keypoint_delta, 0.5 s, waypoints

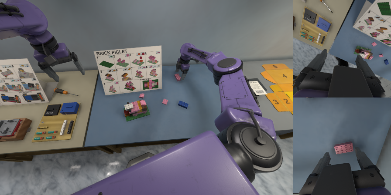R 257 646 625, 0 100 -1, -24 1 97, 82. L -329 357 346, 0 100 0, 92 0 38, 94. Base. Camera 696, 0 84 54, 100 0 0

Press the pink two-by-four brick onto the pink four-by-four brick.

R501504504500500502498499502 L500500499 B500500500
